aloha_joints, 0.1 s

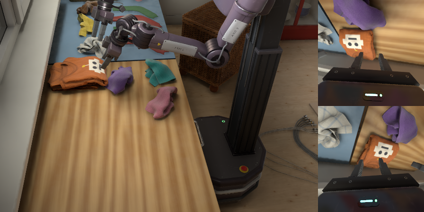R joints 58 34 -58 76 -66 -21 86, 627 -128 919, 32 31 -89, -48 87 13, 46. L joints 16 -5 -5 93 -32 -79 32, 601 78 918, 46 -21 -87, 15 98 -16, 46. Torso joints 780. Base. Camera 588 1306 1717, -13 -75 -65, -99 15 3
[0.285, -0.094, -0.096, 1.622, -0.556, -1.382, 0.563, 0.42, 1.011, 0.597, -1.015, 1.321, -1.157, -0.372, 1.493, 0.42, 0.780, 0.000, 0.000, 0.000]

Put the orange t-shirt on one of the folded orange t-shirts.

[0.311, -0.143, -0.047, 1.589, -0.580, -1.429, 0.650, 0.42, 1.040, 0.541, -1.001, 1.217, -1.206, -0.344, 1.546, 0.42, 0.780, 0.000, 0.000, 0.000]
